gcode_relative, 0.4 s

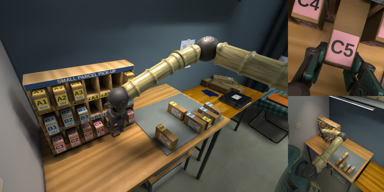R 827 78 116, 24 -8 -97, -29 -96 1, 42. Base. Camera 393 433 649, 51 -69 -51, -79 -61 4

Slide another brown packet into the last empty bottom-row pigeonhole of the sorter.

G91 G1 X44.0 Y-13.2 Z-3.9 A0.0 B0.0 C0.0 S38.4
